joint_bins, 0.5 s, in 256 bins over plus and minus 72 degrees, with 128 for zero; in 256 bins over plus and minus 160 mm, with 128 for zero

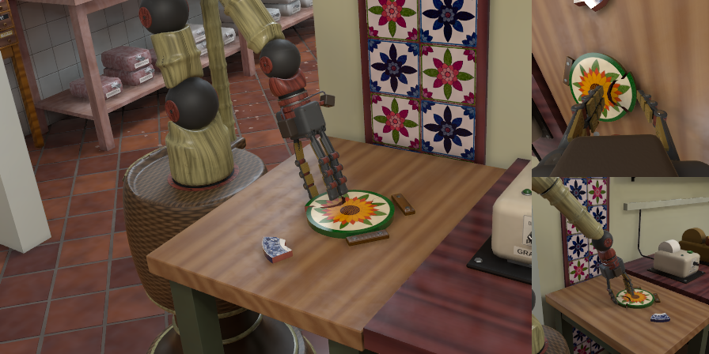R joints 14 -14 22 128 -2 23 94, 451 -110 38, 34 -10 -93, -89 27 -36, 68. Torso joints 44. Camera 1159 -1256 740, -54 72 -44, 83 55 -11

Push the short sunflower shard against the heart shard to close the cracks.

128 129 128 127 128 128 128 131 128
